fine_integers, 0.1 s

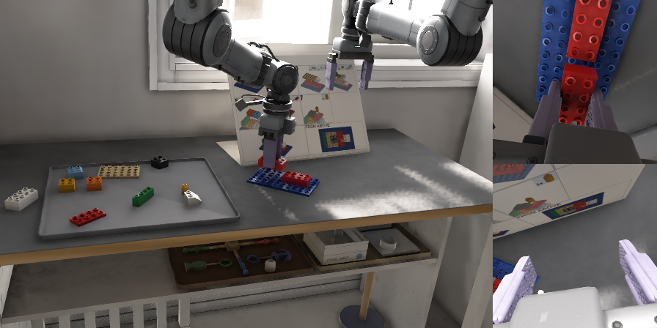R 486 -246 210, 0 0 -100, 0 -100 0, 94. L 358 6 53, 0 0 -100, -76 65 0, 30. Base. Camera -666 417 486, 88 -30 -38, -30 -95 6
48552,-24622,20950,31414,0,6,9400,35814,626,5293,-13130,28501,53,3032,0,0,0

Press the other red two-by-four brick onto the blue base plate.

48559,-24619,20954,31414,-1,7,9400,35723,586,4193,-13000,28557,54,41,-6,16,1
